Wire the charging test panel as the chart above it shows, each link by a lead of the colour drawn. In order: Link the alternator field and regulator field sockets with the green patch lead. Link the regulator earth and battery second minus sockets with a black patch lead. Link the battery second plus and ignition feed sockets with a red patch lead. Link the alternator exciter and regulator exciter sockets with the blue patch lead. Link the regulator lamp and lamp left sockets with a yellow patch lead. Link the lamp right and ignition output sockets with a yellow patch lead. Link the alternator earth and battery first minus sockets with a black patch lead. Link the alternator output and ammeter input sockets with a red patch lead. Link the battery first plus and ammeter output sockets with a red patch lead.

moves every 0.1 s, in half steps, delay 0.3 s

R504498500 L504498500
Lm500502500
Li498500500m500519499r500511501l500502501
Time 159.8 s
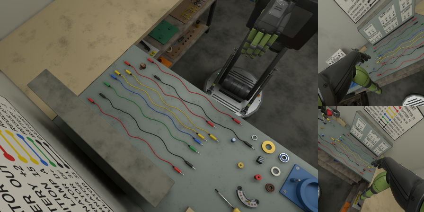C567 R528619443500600501440501420096t515488623i521606624m504606625r487607622l472604602e555616521 L574631367500600500560500580096t515512623i521394624m504394625r487393622l472396602e652609352

Li496500500m500544485r500542494l502524507
Li495500500m502554462r502563467l506554496
Lm502540457r503549448l507560468
Li498500500m502516470l505537455
Lr501503481l501510466
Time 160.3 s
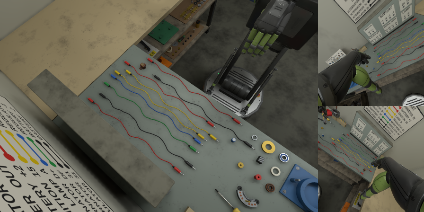C567 R528619443501600501440501420096t515488623i521606624m504606625r487607622l472604602e555616521 L574631367500600500560500580091t515512623i519395624m504418622r487411622l472403606e652609352

Lm500501494l500500486
Lm500500496r500500498l500498495
Rm500498500 Lm500500497r500499496l500499497
Ri498500500m500481499r500489501l500498501
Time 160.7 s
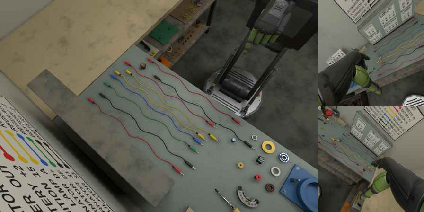C567 R528619443501600501440501420096t515488623i521606624m504606625r487607622l472604602e555616521 L574631367500600500560500580072t515512623i515395624m506456579r490460571l479462566e652609352

Ri496500500m500456485r500458494l502476507 Lr500500498
Ri495500500m502446462r502437467l506446496 Lr500500499
Rm502460457r503451448l507440468
Ri498500500m502484470l505463455
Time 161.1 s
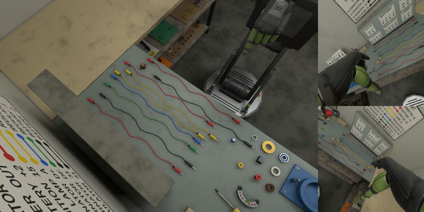C567 R528619443501600501440501420096t515488623i521606624m504600625r487604622l472604603e555616521 L574631367500600500560500580072t515512623i515394624m506456575r490460567l478461560e652609352

Rl501490466
Rm500499494l500500486
Rm500500496r500500498l500502495
R502492498m500500497r500501496l500501497 L502492500
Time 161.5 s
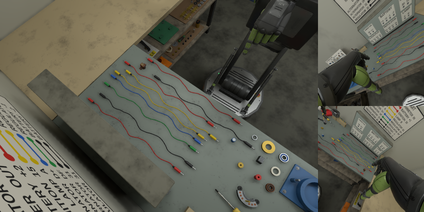C567 R528619443501600501440501420071t515488623i516604624m506544581r490540574l479538576e555616521 L574631367500600500560500580072t515512623i515394624m506456575r490460566l478461560e652609352

R502478498e500482500 L502480500e498482502
R504462500r500500498e498466502 L504462500e498464500
R504450500r500500499e500456502 L504450498e500454502
R504448500e502456498 L502450498e498456504
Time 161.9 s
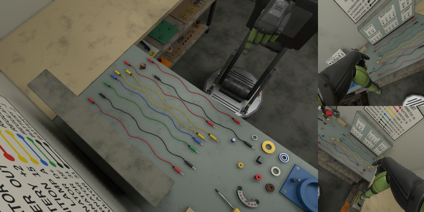C567 R528619443501600501440501420072t515488623i515606624m506544575r490540569l478539561e555615521 L574630367500600500560500580072t515512623i515394624m506456575r490460566l478461560e652609352

R504454500e500458498 L502454500e498458504
R502462500e498464502 L504462500e498460500
R502476500e494476506 L504476500e500468496
hold
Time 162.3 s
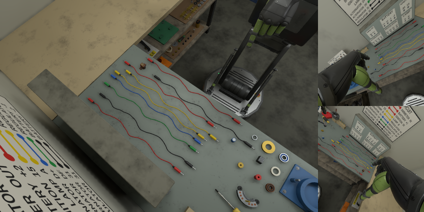C567 R528609443501600501440501420072t515488623i515606624m506544575r490540566l478539560e555606521 L573621367500600500560500580072t515512623i515394624m506456575r490460566l478461560e651600352

hold
hold
hold
hold
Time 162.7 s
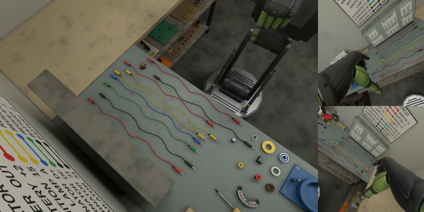C567 R527604443500600501440501420072t515488623i515606624m506544575r490540566l478539560e555600521 L573615367500600500560500580072t515512623i515394624m506456575r490460566l478461560e652594352

R504496500 B501498500
B505493499
B510484498
B516475497
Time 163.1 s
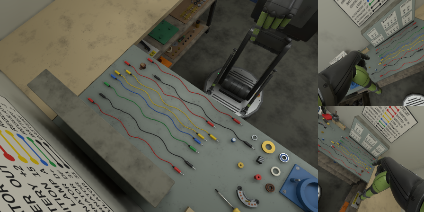C567 R528604443501600501440501420072t515488623i515606624m506544575r490540566l478539560e555601521 L574615367500600500560500580072t515512623i515394624m506456575r490460566l478461560e652594352

B521467497
B525461496
B529455495
B531451494
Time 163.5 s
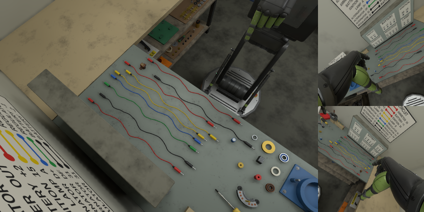C567 R522603444500600501439501420072t515488623i515606624m506544575r490540566l478539560e548601522 L567615368499600500561500579072t515512623i515394624m506456575r490460566l478461560e643594353

B533448494
B534447494
B534447494
B532448494
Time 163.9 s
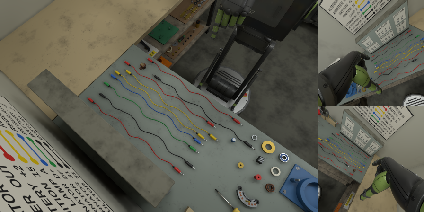C567 R497604448501600501438501421072t515488623i515606624m506544575r490540566l478539560e526601526 L542615371500600500562500579072t515512623i515394624m506456575r490460566l478461560e619594355

B530452494
B528457495
B524462496
B520469497
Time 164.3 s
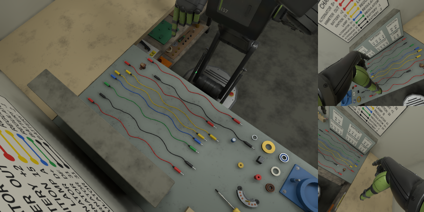C567 R469604453501600501437501423072t515488623i515606624m506544575r490540566l478539560e500601530 L512616375500600500563500577072t515512623i515394624m506456575r490460566l478461560e590594357

B515478497
B509486498
B504494499
B508499500
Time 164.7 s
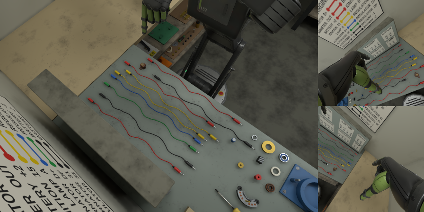C567 R449604457501600501436501423072t515488623i515606624m506544575r490540566l478539560e481600534 L491616379500600500564500577072t515512623i515394624m506456575r490460566l478461560e570594359

B517501500
B523501500
B520500500
hold
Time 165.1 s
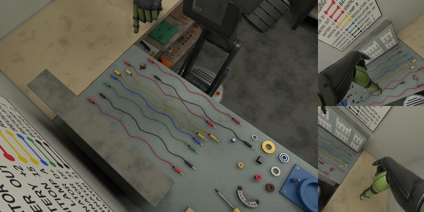C567 R445603458500600501435501424072t515488623i515606624m506544575r490540566l478539560e477600534 L487615380500600500565500576072t515512623i515394624m506456575r490460566l478461560e564594359

hold
hold
hold
hold
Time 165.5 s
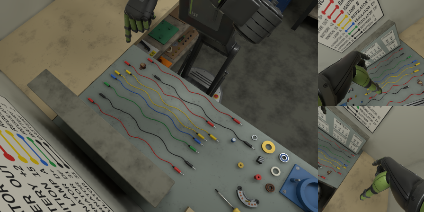C567 R438605449501600502435502424072t515488623i515606624m506544575r490540566l478539560e471601528 L479617371500600501565499576072t515512623i515394624m506456575r490460566l478461560e558594353

hold
hold
hold
hold
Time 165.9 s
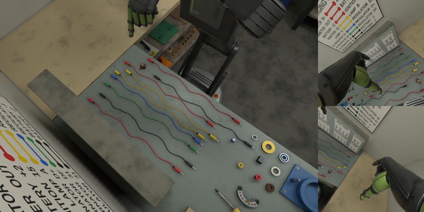C567 R441603453500600500435500424072t515488623i515606624m506544575r490540566l478539560e472601528 L483615375499600500565501576072t515512623i515394624m506456575r490460566l478461560e559594354

hold
hold
R502500500
R494506502500504498500
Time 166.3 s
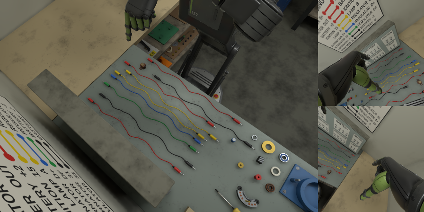C567 R439604451501600501435501424072t515488623i515606624m506544575r490540566l478539560e471601528 L481616373500600501565500576072t515512623i515394624m506456575r490460566l478461560e559594354

R486514507500506496500
R481522515498508494500
R477530519498510492500
R473536523498512492500e489530511
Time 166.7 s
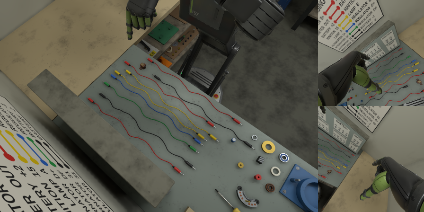C567 R439605452501600501435501424072t515488623i515606624m506544575r490540566l478539560e471601528 L482615373500600500565500576072t515512623i515394624m506456575r490460566l478461560e559594354

R469546522499514490500e487536513
R467554518499516488500e481542511
R465564514501516486500e478546509
R465574512503514484500
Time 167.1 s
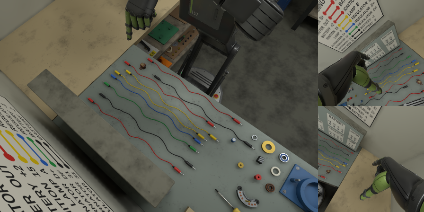C567 R433611456507600499429505429072t515488623i515606624m506544575r490540566l478539560e469607530 L481615373500600500565500576072t515512623i515394624m506456575r490460566l478461560e559594354

R468582506503514484500
R472588497505512484500e468560496
R479592487507510482500e464562490
R485598477509508484500e461560480
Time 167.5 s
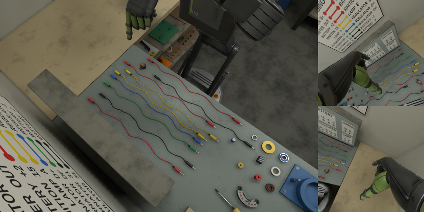C567 R426626459518598498422513438072t515488623i515606624m506544575r490540566l478539560e464617532 L482615373500600500565500576072t515512623i515394624m506456575r490460566l478461560e559594354

R492598466509504486500e459562474
R500596456511502489500e456560466
R507592444515500491500 L504498500
R515590437516496495500
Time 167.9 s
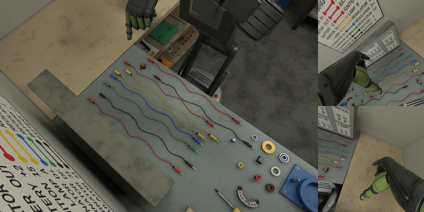C567 R420647457531595500420526445072t515488623i515606624m506544575r490540566l478539560e456631530 L481615373500600500565500576072t515512623i515394624m506456575r490460566l478461560e559594354

R522584431516492499500e461540444 Le498500502
R528574427516490503500e461526440
R532564424516488509500e463524434
R538560424517486513500e464516424
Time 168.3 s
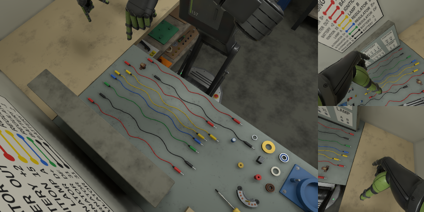C567 R422669446538592510423537448072t515488623i515606624m506544575r490540566l478539560e446644520 L481615373500600500565500576072t515512623i515394624m506456575r490460566l478461560e559594354

R538548428517484517500e468508422
R538538432515484521500e474500425
R537532436513484525500e478492423
R535526440513482527500e482486421
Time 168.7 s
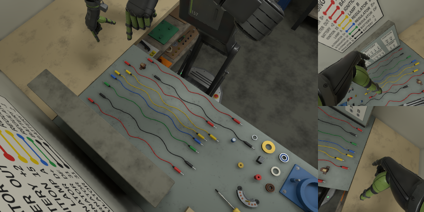C567 R428684430532592525426540446072t515488623i515606624m506544575r490540566l478539560e438649505 L481615373500600500565500576072t515512623i515394624m506456575r490460566l478461560e559594354

R533518446513482529500e486480421
R529510451508482530500e490470429
R524508459506482532500e497470434
R520502465506484530500e499472440
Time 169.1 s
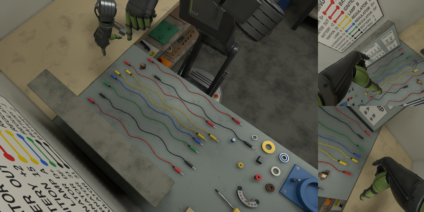C567 R434692416511592538427533441072t515488623i515606624m506544575r490540566l478539560e433648487 L481616373500600500565500576072t515512623i515394624m506456575r490460566l478461560e559594353

R516496469504486530500e503470442
R513496473503486528500e504466452
R511496479503486526500e508468454
R509492482503488524500e508468462
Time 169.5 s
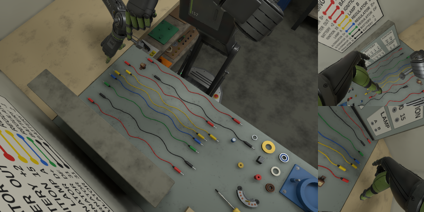C567 R438694407484589543429520432072t515488623i515606624m506544575r490540566l478539560e432641472 L482615373500600500565500576072t515512623i515394624m506456575r490460566l478461560e559593354

R507492486503490520500e508474468
R505490488501492518500e507478474
R505490490499494514500e507482478
R504494494501494510500e507488482
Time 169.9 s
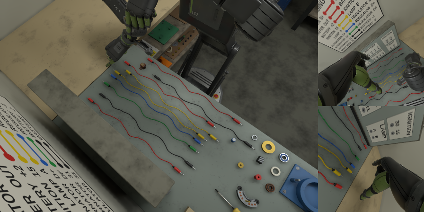C567 R439693401462582542434507426072t515488623i515606624m506544575r490540566l478539560e433634462 L481616373500600500565500576072t515512623i515394624m506456575r490460566l478461560e559594354

R502494496502496506500
R502498498500498504500
hold
R504498500500500500500
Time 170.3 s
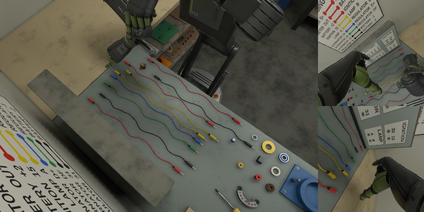C567 R439692399451577540437501422072t515488623i515606624m506544575r490540566l478539560e435630457 L481615373500600500565500576072t515512623i515394624m506456575r490460566l478461560e559594354

hold
hold
hold
hold
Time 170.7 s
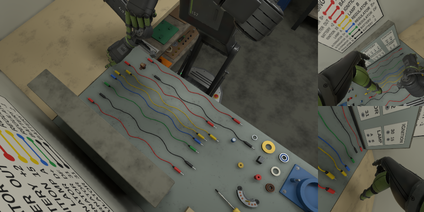C567 R439692399450577540438500422072t515488623i515606624m506544575r490540566l478539560e435629457 L481615373500600500565500576072t515512623i515394624m506456575r490460566l478461560e559594354

R506496500
hold
R504496500
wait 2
R498500498t500505501i500495501 L511518489t500495501i500505501e519498489
R494506494t500512501i500489501 L519542473t500488501i500511501e531504474
R491510487t500514501i500487501 L530562458t500486501i500513501e536524456
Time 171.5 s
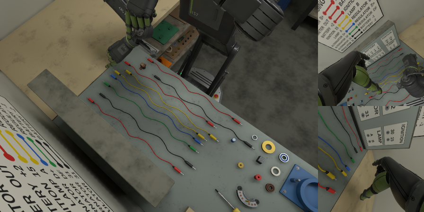C567 R439691399450577540438500422072t515488623i515606624m506544575r490540566l478539560e435629457 L481615373500600500565500576072t515512623i515394624m506456575r490460566l478461560e559594354

R485514483t500513500i500486500 L535574448t500487500i500514500e539540446
R483516481t500512500i500487500 L535580444t500488500i500513500e539546446
R483514483t500513500i500487500 L535580444498500498500t500487500i500513500e539546450
R483514485t500513500i500487500 L537580446494500494500t500487500i500513500e534542460
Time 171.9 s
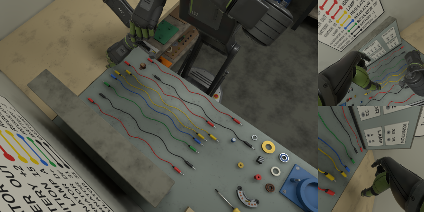C567 R438693397450577540438500422055t515499624i515594625m506544575r490540566l478539560e435630456 L485624368500600500565500576055t515501624i515406625m506456575r490460566l478461560e565596348

R483514487t500511500i500488500 L537578446491500489500t500489500i500512500e530538468
R485514485t500509500i500489500 L535576444489500487500t500491500i500511500e527534473
R483514483t500508500i500491500 L535574440489500487500t500492500i500509500
R483516483t500509500i500496500 L537574438489498485500t500491500i500504500
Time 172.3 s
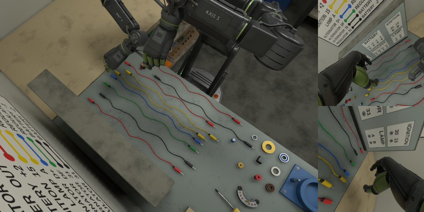C567 R433697393450577540438500422031t515515624i515577625m506544575r490540566l478539560e435632455 L492642355502600498564500576031t515485624i515423625m506456575r490460566l478461560e573605338

R483516485t500503500i500497500 L539572438487498485500t500497500i500503500
R483514485t500504500 L539568436487500485500t500496500
R483514485t500507498i500492498m500500499r500500499l501500499 L539566434487500485500t500493498i500508498m500500499r500500499l501500499
R485516487t500501500i500499500m500500499r500499500 L539566434487498485500t500499500i500501500m500500499r500501500
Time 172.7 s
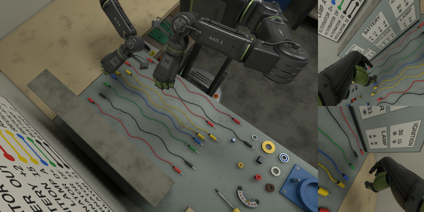C567 R429701390450577540438500422014t515526625i516566625m506544574r490540566l478539560e435634453 L500660341512599490564499577014t515474625i516434625m506456574r490460566l478461560e580613332

R487516487t501508498i501492498m500500499r500500499l500500499 L539566434487498485500t501492498i501508498m500500499r500500499l500500499
R487516487t500498501i500503501m500500501r500500501l500500501 L540564432485500483500t500502501i500497501m500500501r500500501l500500501
R487518489i499503501m500500501 L540564432485500483500i499497501m500500501
R487518489e505506484 L539566434487500485500
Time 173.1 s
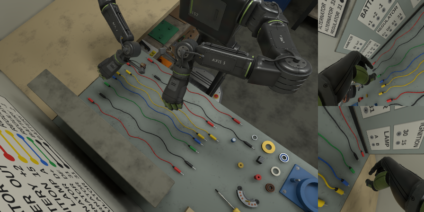C567 R425705386450577540438500422006t515531624i516561624m506544574r490540566l479539559e436637451 L509675326524595481563499577006t515469624i516439624m506456574r490460566l479461559e585621328

R488520491 L539570436487498485500
R492520494r500500499l500500499 L537574438485498485500r500500499l500500499
R494524496 L533576444485500485500
R496526498 L526576457487500485500
